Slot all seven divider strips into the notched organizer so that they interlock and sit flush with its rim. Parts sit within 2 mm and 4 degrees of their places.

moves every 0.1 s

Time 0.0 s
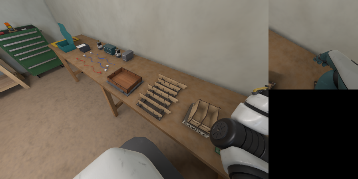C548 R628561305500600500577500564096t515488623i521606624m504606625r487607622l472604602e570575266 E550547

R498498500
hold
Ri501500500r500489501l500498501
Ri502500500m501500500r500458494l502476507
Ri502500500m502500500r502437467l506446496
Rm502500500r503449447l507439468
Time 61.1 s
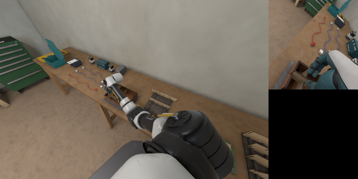C546 R444653390498600501417498555013t515533624i524561625m507561626r490541562l478539557e503617309 E458546

Rr500500502
Rl500500501
R501498499499500499500t500505500i500495500m500494500r500499502
R502498499498500497500
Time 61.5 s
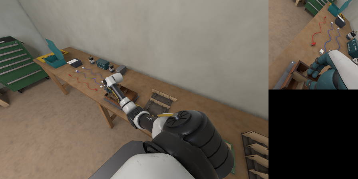C546 R444653389499600501417498555011t515534624i524560626m507560626r490541565l479539559e503617309 E458546

R502498499497500496500t500505500i500494500m500494500r500499501
R502498498498499496500t500505500i500494500m499494500
R501499498498499497500t500504500i500495500
R501500498t500503500m500499500
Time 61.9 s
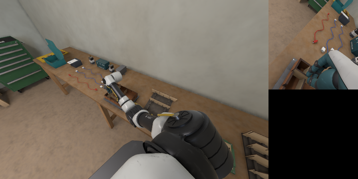C546 R445653389504600497416505554000t515540625i524552626m506552626r490540566l479539560e502615310 E458546

R500502499t501506498i499496498m500496498r500500499
R500505499t501513495i498493497m500493496r500500497l500501498
R500507499t502520491i497490495m499489494l501500497
R500509498t501512496i498494498m499494497r500500497l501501497
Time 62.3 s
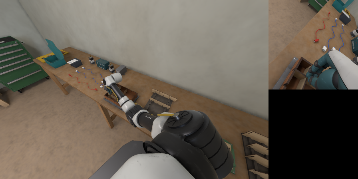C546 R445656389504600497416505554000t515544623i524550625m507550625r490540563l479539557e502615310 E458546

R500508498t500502499i499498499m499498499r500500497l501501497
R500507498i499498500r500500497l500500498
R500505498t501502499i500498500m500499500r500500497l500500498
R501504498t501503499i500499500r500501498l500501499
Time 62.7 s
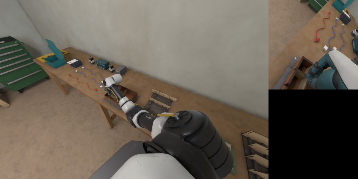C546 R444658390504600497416504554000t515541624i523549625m506550625r490540560l479540555e502616310 E458546

hold
Rr499501500
Rt501511496i499497498m499496498r499500501l500500501
Rt502514494i499498499m499495497
R501500498t501507496i501503500m500500498r500500502
R500497499t501493499i502511501m501511500r500500503l501499503
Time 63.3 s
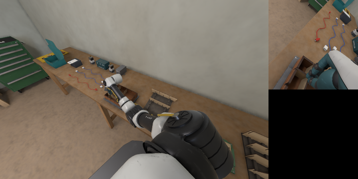C546 R445658390504600497416505554000t514542623i523548625m505549624r490541561l478541555e502616310 E458546

R500495499t500484501i502515501m501514501r500500504l500499504
R500494499t500484501i501519500m500513501r500501503l500498503
R500489498t500489501m500510501r500500502l500500502
R500485498i499506500r500500502l501500501
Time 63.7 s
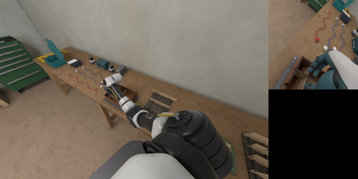C546 R445657389504600497416505554021t515528624i525564626m506563625r490541564l478539559e502616310 E458546

R500486498t500499500
R500490499r500499501
Rt500501501i500499500
Rm500499500
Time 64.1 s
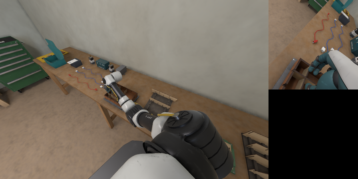C546 R445652389504600497416505554027t515526624i524568626m506567625r490540566l479539559e502615311 E458546

hold
hold
hold
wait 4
B501504495
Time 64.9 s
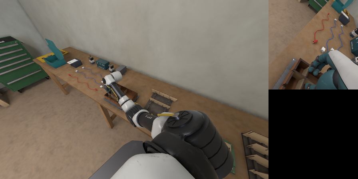C546 R445652389504600497416505554025t515527625i524567626m506567625r490540566l479539559e502615310 E458546

B505514482
B509529463
B514542447
B517550438
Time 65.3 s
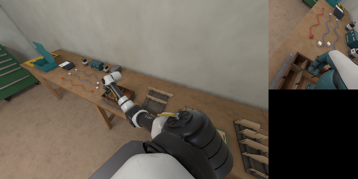C547 R443652388504600497416505554025t515527625i524567626m506567625r490540566l479539559e499615310 E458546

B517550438
B514544445
B510532459
B506517477
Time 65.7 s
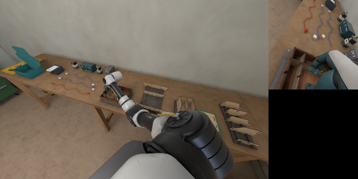C546 R446652390505600497416505554025t515527625i524567626m506567625r490540566l479539559e505615313 E458546

hold
hold
hold
hold
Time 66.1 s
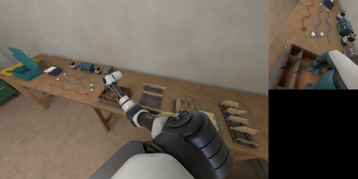C546 R445652389504600497416505554025t515527625i524567626m506567625r490540566l479539559e501615310 E458546

hold
hold
hold
hold
